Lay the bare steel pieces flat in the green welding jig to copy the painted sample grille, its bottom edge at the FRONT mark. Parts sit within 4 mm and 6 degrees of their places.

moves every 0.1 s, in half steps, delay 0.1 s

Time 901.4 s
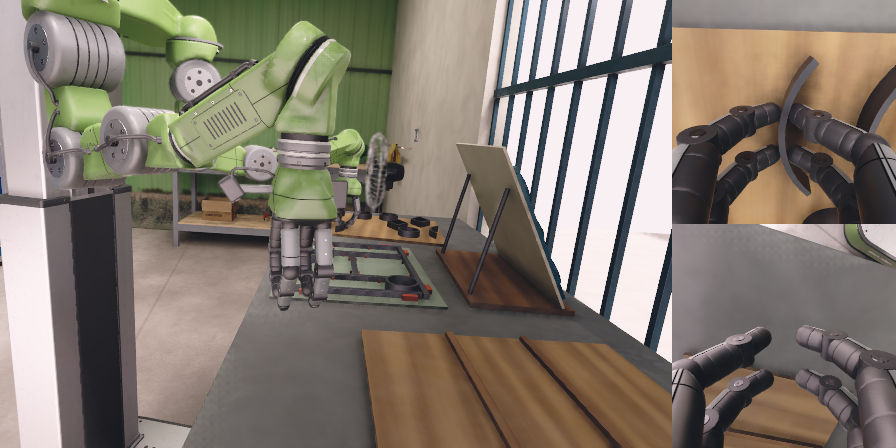C512 R490550370500600500470500595017t518484647i518517647m482516646r482484646e428510409 L510574587500600499401500514004t518510647i518490647m482490647r482511647e444527552

Li500500499m500505500r500500499
L498496499t500486494i500519491m500518491r500480490
L497488501t500473485i500535476m500534476r500463475
L497476498t500469480i500540470m500539468r500457468
L495462482500496500500t501475485i500533478m500533477r500464476
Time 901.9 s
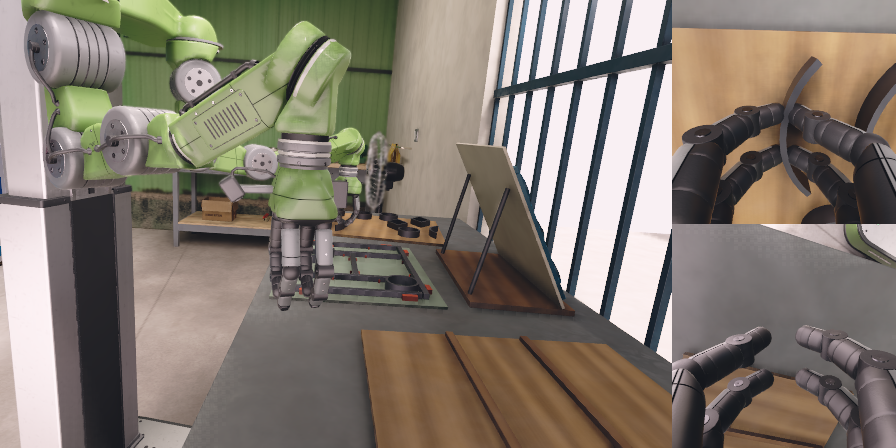C512 R490550370500600500470500595017t518484647i518517647m482516646r482484646e428510409 L510572587500600499401500514000t518508646i518493646m482494646r482509647e444527552

L495452462501490498500t501476486
L491466433500482500500t501473483i500536474m500536474r500461472
L486486405499476502500t500470480i500540469m500539469r500457467
L484496389500470500500t500468477i500543464m500542464r500454462e465504452
L484498382500468500500e469514454
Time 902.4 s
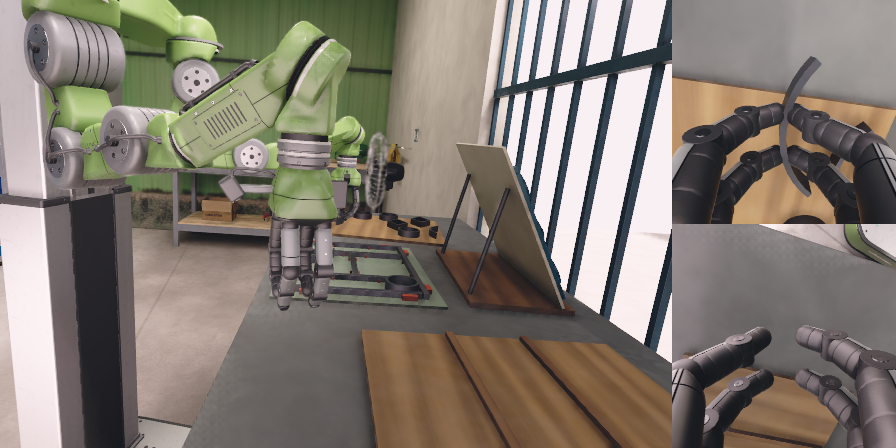C512 R490550370500600500470500595017t518484647i518517647m482516646r482484646e428510409 L509565573500600500400500501000t518508646i518494645m482494646r482509646e439522545

L483500381499468502500i500543465
L484502382497468501500r500455463
L484502382497468501500
L483500381497468501500
L483500381497468501500
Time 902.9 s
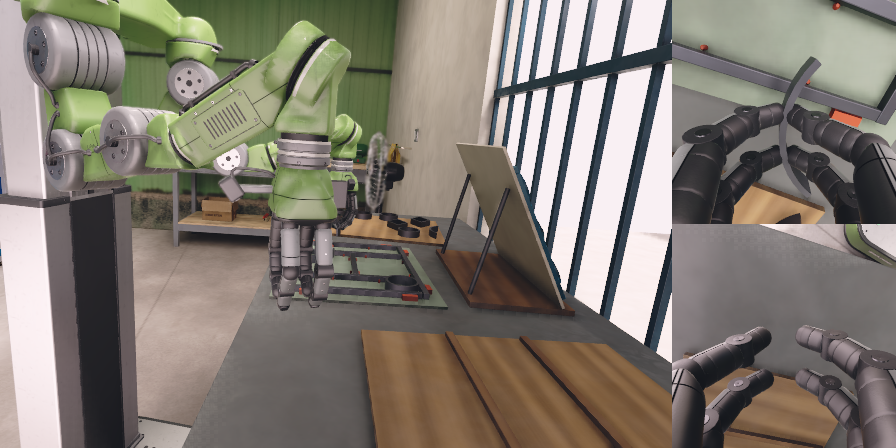C512 R490550369500600500470500595017t518484647i518517647m482516646r482484646e428511409 L504565537501600501405501468000t518507646i518494645m482494646r482508646e430523534

L485500380497468501500
L484500382497468501500
L484500382497468501500
L483500384497468501500
L484500387497470501500
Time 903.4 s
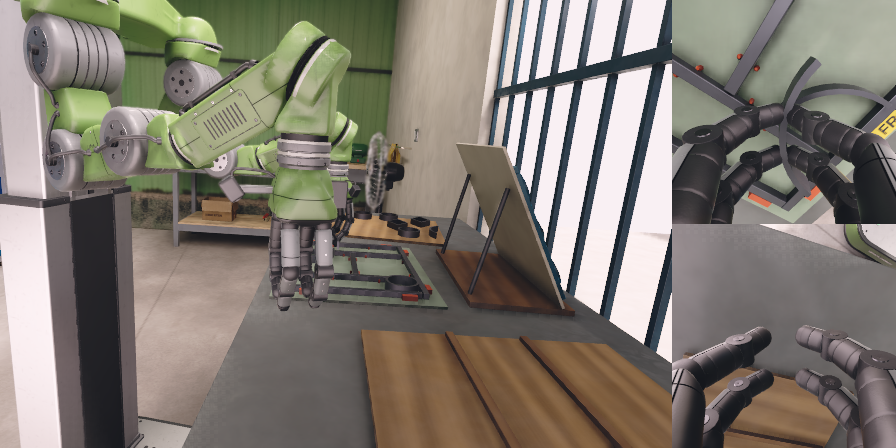C512 R490550369500600500470500595017t518484647i518517647m482516646r482484646e428511409 L500565504501600500419501441000t518507646i518494645m482494646r482508646e428524526

L486504400498474499500
L489508422498478499500
L491514453497486501500
L495516479
L498508496498498499500
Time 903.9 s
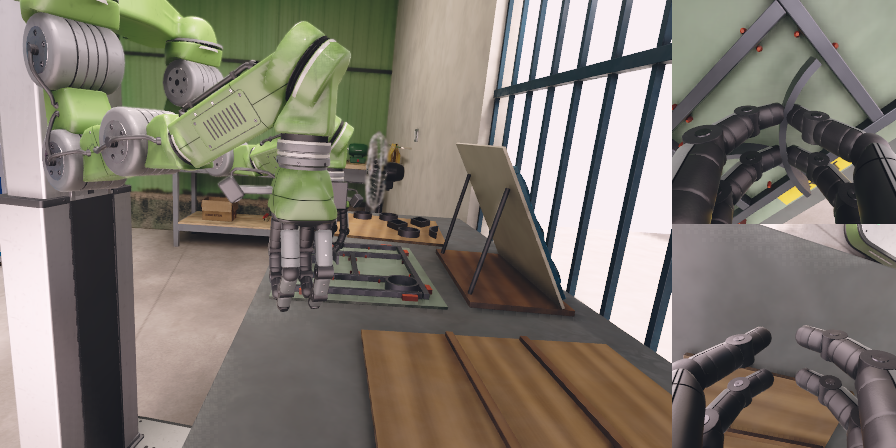C512 R490550369500600500470500595017t518484647i518517647m482516646r482484646e428511409 L497568483500600500432500427000t518507646i518494645m482494646r482508646e431522519

L499500502
L499498502498500499500
hold
hold
L499498504496498502500
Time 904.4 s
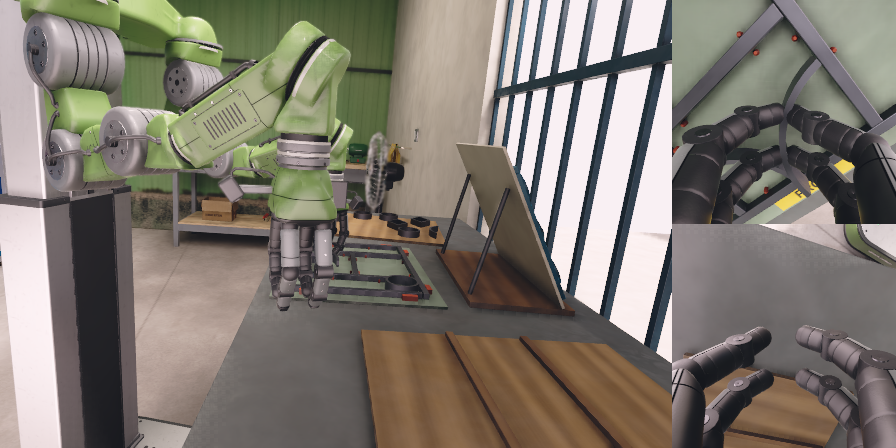C512 R490550369500600500470500595017t518484647i518517647m482516646r482484646e428511409 L497569483501600500432500427000t518507646i518494645m482494646r482508646e430523519

L498498506491498503500
Re503498499 L499502504e505512503
L501506503
L499512502
L498514503
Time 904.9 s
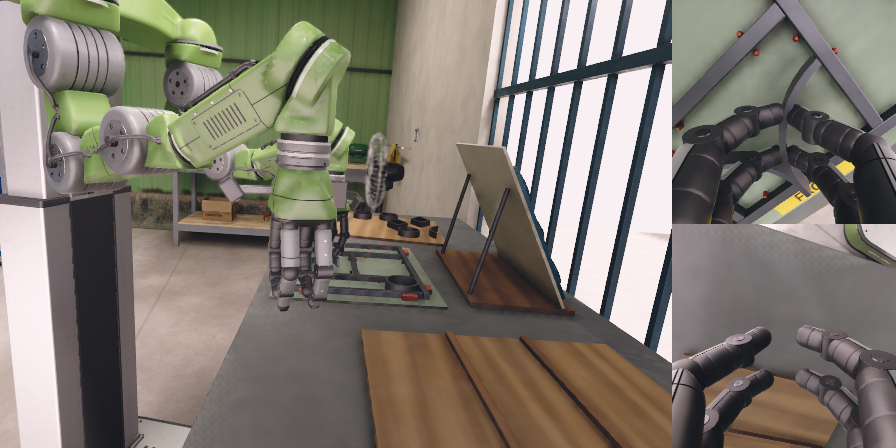C512 R490550369500600500470500595017t518484647i518517647m482516646r482484646e428511409 L498570483500600495433496426000t518507646i518494645m482494646r482508646e431524520

L496514502
L496514502500502500500
L494512501500506500500
L494510498500510500500
L494506498500508500500
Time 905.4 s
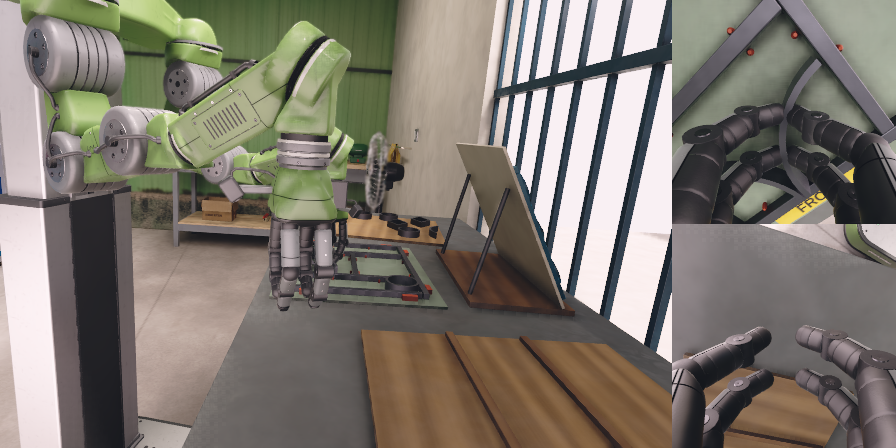C512 R490550369500600500470500595017t518484647i518517647m482516646r482484646e428510409 L497574483499600496431496428000t518507646i518494645m482494646r482508646e430527520

L493504500500504500500t501475484i500535475m500534476r500463474
Lt500491496i500514494m500513494r500486494
L497500501500502500500t500501500i500500501m500500501r500500501
Lt500501500i500499500m500499500r500501500
Lt500501500i500499500m500499500r500501500
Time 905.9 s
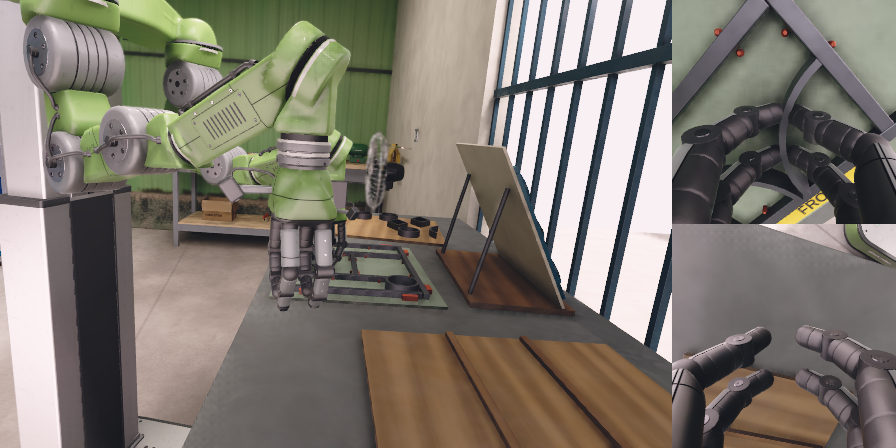C512 R490550369500600500470500595017t518484647i518517647m482516646r482484646e428510409 L496575483499600496428497431001t518509646i518492646m482492647r482510647e430527520

Lt500502499i500499499m500499499r500502499
Lt500503499i500498499m500498499r500502499
Li500498499m500498499r500502499
Lt500501500
Li500498500m500497500r500502500
Lt500500501i500498501m500497501
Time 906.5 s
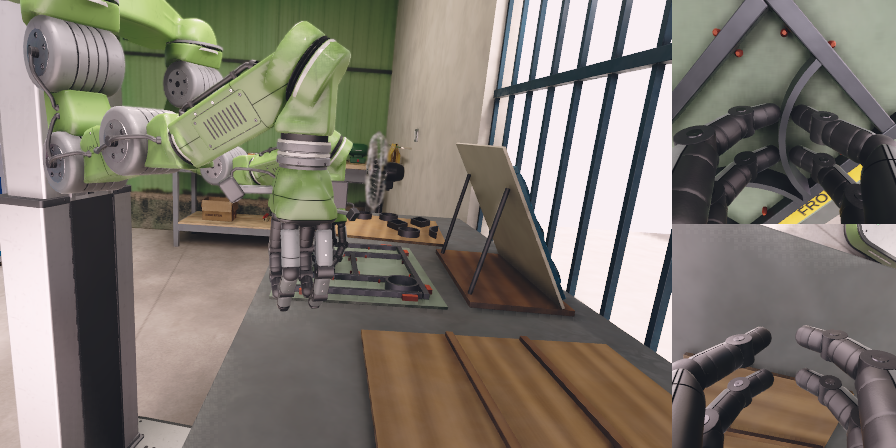C512 R490550369500600500470500595017t518484647i518517647m482516646r482484646e428510409 L496575483499600496428496431008t518513645i518489645m482489646r482513646e430527520

L499498504t501501501i500498501
Li500498501
L498498503
Lm500499500
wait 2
Lt500496500i500505500m500505500r500496500
Lm500505500
Lt500496500
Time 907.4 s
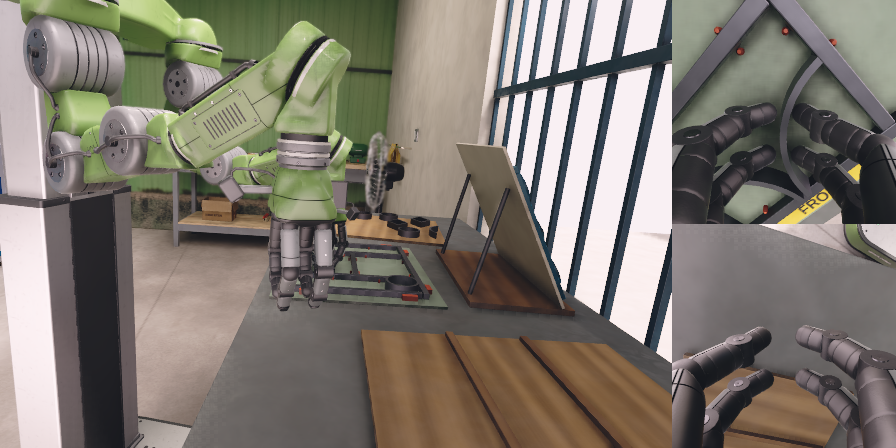C512 R490550369500600500470500595017t518484647i518517647m482516646r482484646e428510409 L496575483499600496428496431010t519513646i518487646m482487646r482514646e429527520

Lt500495500i500505500m500505500r500496500
Lt500501500i500501500m500505500r500501500
Lt500501500m500505500r500501500
Lt500487493i500519490m500518490r500482491
Lt500473485i500535477m500533477r500464477
Lt500465476i500545463m500544462r500453463
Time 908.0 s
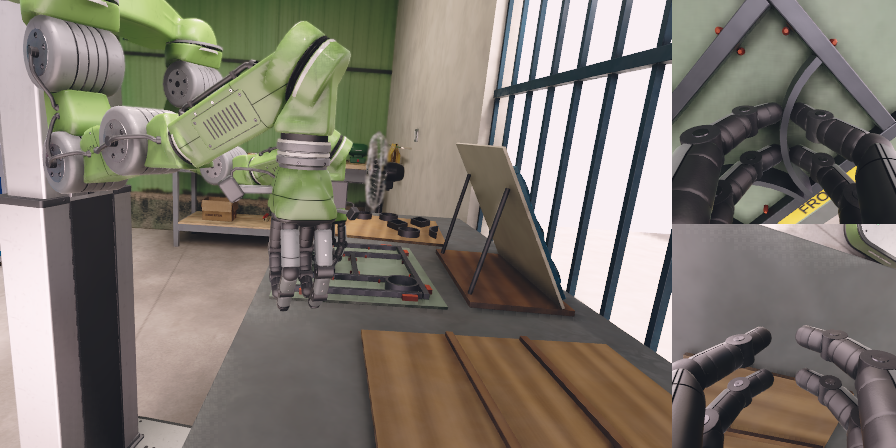C512 R490550369500600500470500595017t518484647i518517647m482516646r482484646e428510409 L496575483499600496428496431002t519510646i518492646m482494647r482511646e430527520

Lt500467477m500543464r500455465
hold
Lr500457466
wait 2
L499498502
L502498501
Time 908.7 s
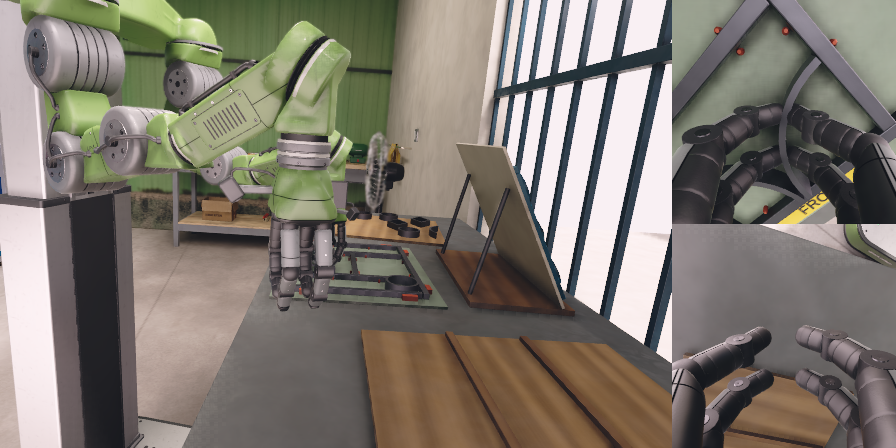C512 R490550369500600500470500595017t518484647i518517647m482516646r482484646e428510409 L496575483499600496428496431000t518507645i518493646m482494646r482509645e429527520

hold
L502498501
Lt500483491i500526485m500525485r500475486
Lt500500501i500501500m500501500r500499500
Lt500501500i500499500m500499500r500501500
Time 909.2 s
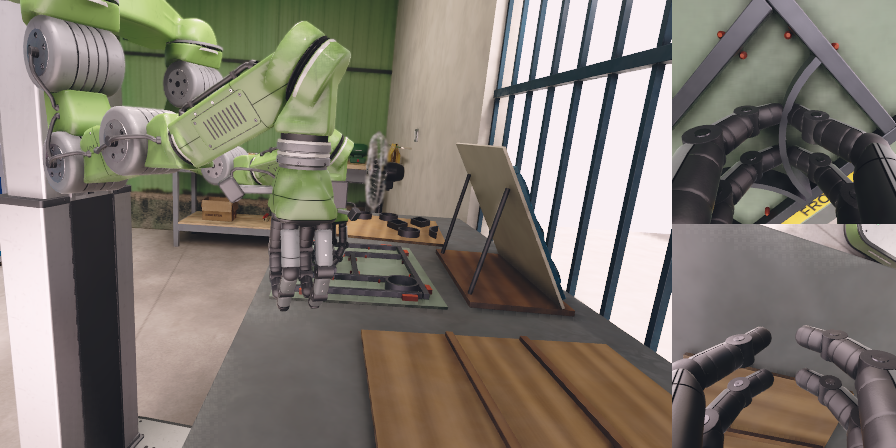C512 R490550369500600500470500595017t518484647i518517647m482516646r482484646e428510409 L497575483499600496428496431000t518508646i518493646m482494646r482509645e430527520

Lt500501500i500499500m500499500r500501500
Lt500501498i500499499m500499499r500501499
Lt500502499i500498499m500499499r500502499
Lm500498499
hold
Li500498500m500498500
Lt500501501i500498501m500497501r500500501
Li500498501m500497501
Lt500502501i500498501m500497501r500501501
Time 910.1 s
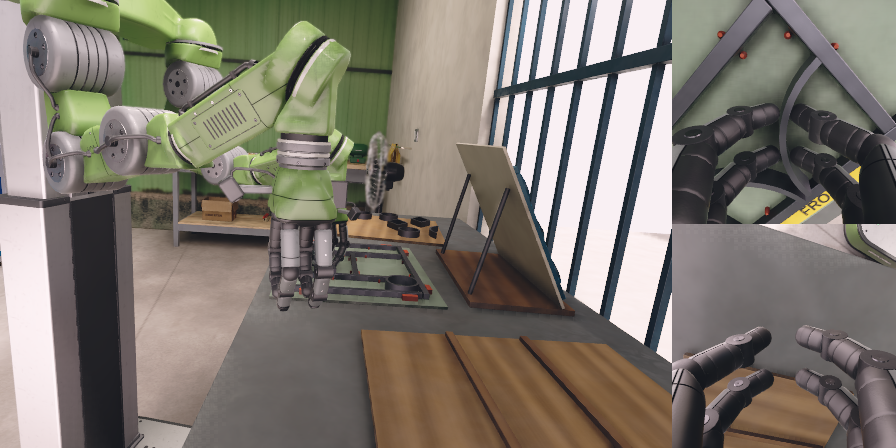C512 R490550369500600500470500595017t518484647i518517647m482516646r482484646e428510409 L497575483499600496428496431009t518513646i518488646m482488646r482513646e430527520

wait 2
L499492502
L499484502
L497470501
L497460501
L499464502
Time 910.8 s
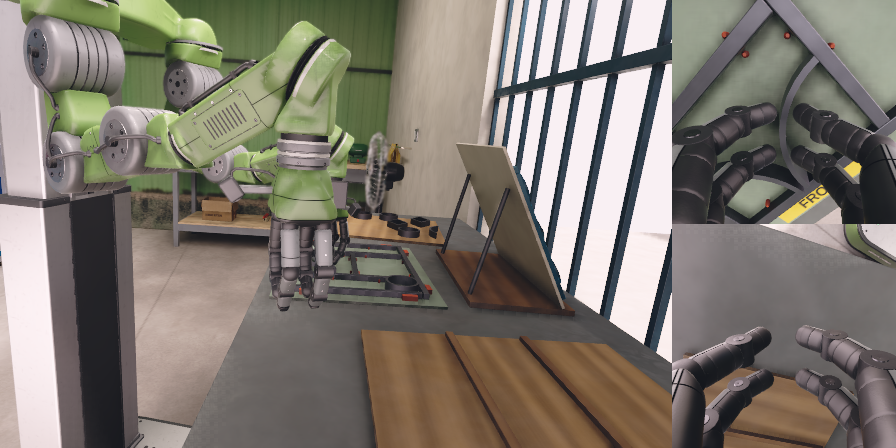C512 R490550369500600500470500595017t518484647i518517647m482516646r482484646e428510409 L497571483499600496428496431011t518514647i518487646m482486647r482514646e430525520

L499478502
L499490502
hold
hold
hold
